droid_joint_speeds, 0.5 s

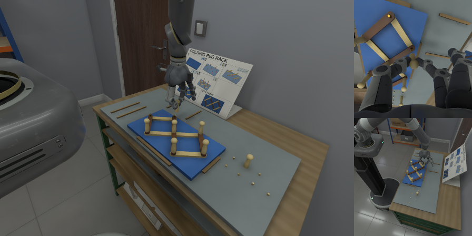R joints 15 50 27 104 -52 37 29, 608 64 130, 6 0 -100, 100 3 6, 7, tips 0 -15 175, 30 95 176, 0 15 177, -30 95 177. Torso joints 925. Base. Camera 67 -306 493, 69 46 -56, 59 -80 6

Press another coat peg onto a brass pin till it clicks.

[-0.03, 0.04, -0.03, -0.01, -0.01, -0.03, 0.03, 1.00, 0.000, 0.000, 0.000, 0.000, 0.000, 0.000, 0.000, 0.000, 0.000, 0.000, 0.000, 0.000, 0.000, 0.000, 0.000, 0.000]
